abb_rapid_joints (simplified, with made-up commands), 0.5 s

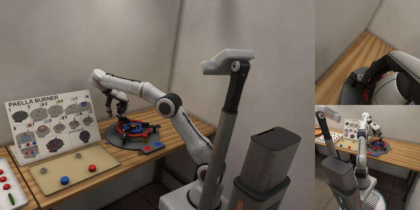R joints -27 39 52 -81 122 69, 711 169 120, 10 -3 -99, 11 -99 4, 41, tips 22 35 177, 34 98 178, 9 98 178, -14 58 93, -31 56 85. Torso joints 301. Base. Camera -480 796 760, 72 -57 -39, -58 -81 12
MoveAbsJ [-27.5,38.9,52.3,-80.6,121.7,68.5], v10, fine, tool0;
g_MoveTo 41.4;
Set_thumb [21.5,35.2,176.9];
Set_index [34.1,98.0,177.8];
Set_middle [9.2,97.8,178.3];
Set_ring [-14.0,57.5,93.2];
Set_little [-30.6,55.8,84.7];
Set_torso [301.3];
Set_base [0.0,0.0,0.0];

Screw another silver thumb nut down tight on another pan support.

MoveAbsJ [-36.8,30.3,65.4,-73.0,106.9,69.7], v300, fine, tool0;
g_MoveTo 41.6;
Set_thumb [21.8,35.1,176.9];
Set_index [34.1,98.1,177.8];
Set_middle [9.2,97.9,178.2];
Set_ring [-14.0,57.6,93.1];
Set_little [-30.1,55.8,84.4];
Set_base [-0.1,-0.1,0.0];
